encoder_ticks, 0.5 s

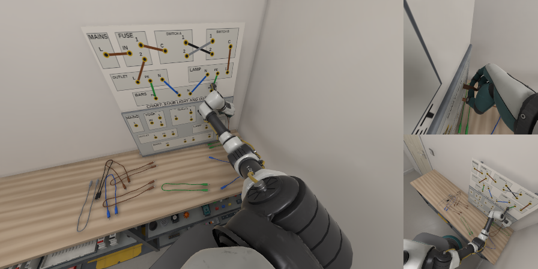R joints 31 39 72 -10 -92 111, 474 -654 266, 41 -24 -88, -51 -86 0, 0, tips 16 37 106, 19 56 108, 7 45 62, -10 43 55, -22 42 51. Torso joints 462. Base. Head -43 43. Camera 49 -62 750, 54 -50 -68, -68 -73 0
2404,2487,2865,1931,1000,3314,0,16,37,106,19,56,108,7,45,62,-10,43,55,-22,42,51,462,0,0,2048,1557,2536

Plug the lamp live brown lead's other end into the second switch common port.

2431,2478,2824,1918,1023,3304,0,24,60,91,25,34,90,7,45,63,-10,43,56,-22,42,51,462,0,0,2048,1556,2536
